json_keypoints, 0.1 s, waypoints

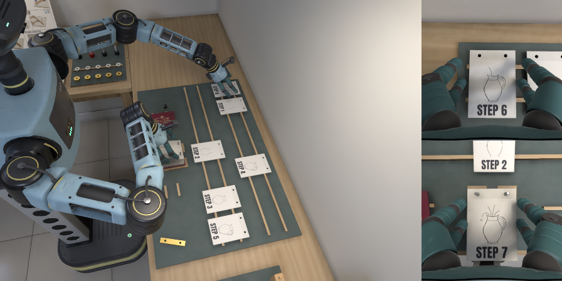R 406 -46 876, 40 0 -92, -1 -100 0, 74, tips 19 -45 131, 19 45 131, -19 48 131, -19 -47 131. L 719 264 843, 57 -1 -82, -1 -100 0, 86, tips 19 51 132, 19 -51 131, -19 -51 132, -19 51 131. Base. Camera 384 -607 1711, 17 55 -82, 97 -23 5
{"right": {"points": [358.0, -45.3, 985.8, 405.9, 1.1, 875.6, 405.4, -92.6, 875.7], "thumb": [18.6, -44.8, 131.1], "index": [18.6, 45.0, 131.4], "middle": [-18.6, 47.5, 131.0], "ring": [-18.6, -47.4, 131.1]}, "left": {"points": [650.8, 264.9, 941.0, 719.1, 211.2, 842.6, 719.8, 317.2, 842.4], "thumb": [18.6, 51.4, 131.5], "index": [18.6, -50.8, 131.3], "middle": [-18.6, -50.9, 131.5], "ring": [-18.6, 51.0, 131.4]}, "base": [0.0, 0.0, 0.000]}

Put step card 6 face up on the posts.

{"right": {"points": [354.9, -46.0, 961.5, 404.8, 0.7, 852.4, 404.6, -92.7, 852.2], "thumb": [18.6, -45.0, 131.1], "index": [18.6, 44.7, 131.4], "middle": [-18.6, 29.7, 130.1], "ring": [-18.6, -30.3, 130.1]}, "left": {"points": [651.4, 264.1, 931.6, 719.6, 210.6, 833.1, 720.2, 317.1, 833.2], "thumb": [18.6, 51.6, 131.5], "index": [18.6, -51.2, 131.2], "middle": [-18.6, -51.3, 131.5], "ring": [-18.6, 51.4, 131.3]}, "base": [0.4, 0.7, 0.000]}
